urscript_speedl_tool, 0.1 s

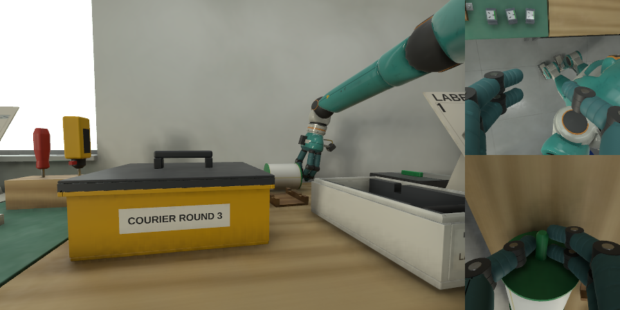R 242 102 625, -24 97 10, 15 14 -98, 9, tips 0 -15 145, 12 12 146, -12 11 146. L -334 -253 -62, 18 96 23, 98 -19 5, 41, tips 0 29 146, 12 -28 147, -12 -28 147. Base. Head -32 3. Camera 152, 0 5 100, 100 0 0

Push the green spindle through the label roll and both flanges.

speedl(in_tool([0.000, 0.000, 0.000, 0.00, 0.00, 0.00]), a=5) # right
rq_move(223) # right
set_thumb([0.000, -0.018, 0.001]) # right
set_index([0.000, 0.016, 0.000]) # right
set_middle([0.000, 0.017, 0.001]) # right
speedl(in_tool([0.000, 0.000, 0.000, 0.00, 0.00, 0.00]), a=5) # left
rq_move(173) # left
set_thumb([0.000, 0.000, 0.000]) # left
set_index([0.000, 0.000, 0.000]) # left
set_middle([0.000, 0.000, 0.000]) # left
set_base([0.000, 0.000, 0.00])
set_head([0.00, 0.00])
